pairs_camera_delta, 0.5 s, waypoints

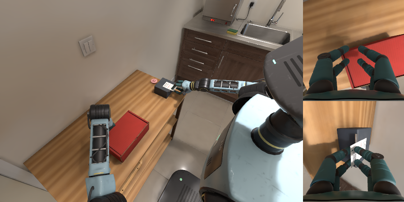R 166 -93 1027, -71 2 71, -45 -78 -43, 1, tips 18 -8 132, 19 9 132, -19 9 132, -19 -9 132. L -241 138 724, -24 42 87, 78 -46 43, 20, tips 18 18 131, 19 -18 131, -19 -18 131, -19 18 131. Base. Camera 789, 2 -66 -75

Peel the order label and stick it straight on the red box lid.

R: position x=+0 y=+0 z=+1 grip=-1 thumb thumb_x=+0 thumb_y=+8 thumb_z=-5 index index_x=+0 index_y=-19 index_z=-9 middle middle_x=+0 middle_y=-19 middle_z=-9 ring ring_x=+0 ring_y=+18 ring_z=-8 | L: position x=+0 y=+0 z=+0 grip=+1 thumb thumb_x=+0 thumb_y=+1 thumb_z=+0 index index_x=+0 index_y=+0 index_z=+0 middle middle_x=+0 middle_y=+0 middle_z=+0 ring ring_x=+0 ring_y=+1 ring_z=+0 | base forward=+0 left=+0 turn_left=+0.0
